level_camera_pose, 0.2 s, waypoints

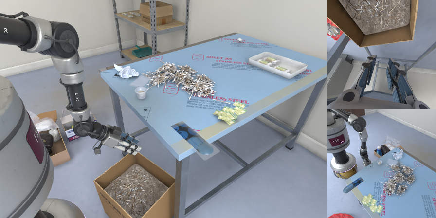R -148 711 668, 67 71 22, -31 0 95, 38. Camera 1157, -1 60 80, 100 2 0
R463678417567571522469500595038

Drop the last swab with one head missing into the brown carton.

R450661413567571522469500595070
